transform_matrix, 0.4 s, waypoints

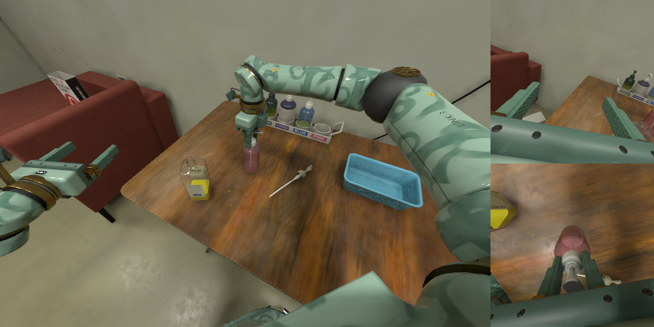R 585 -202 163, 0 0 -100, 64 -77 0, 30. L 586 213 261, 90 -41 -13, -42 -91 -2, 100. Base. Head -20 48. Camera 166 -29 555, 63 -23 -74, -34 -94 0
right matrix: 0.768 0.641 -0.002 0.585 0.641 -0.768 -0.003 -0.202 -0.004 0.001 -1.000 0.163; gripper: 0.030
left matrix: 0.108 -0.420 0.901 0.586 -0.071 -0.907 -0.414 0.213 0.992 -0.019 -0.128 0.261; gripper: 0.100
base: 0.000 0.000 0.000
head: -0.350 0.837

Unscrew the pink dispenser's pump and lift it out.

right matrix: 0.767 0.641 -0.005 0.586 0.641 -0.767 -0.006 -0.200 -0.007 0.002 -1.000 0.163; gripper: 0.024
left matrix: 0.109 -0.421 0.901 0.588 -0.069 -0.907 -0.415 0.215 0.992 -0.017 -0.128 0.260
base: -0.010 -0.007 -0.011
head: -0.347 0.837
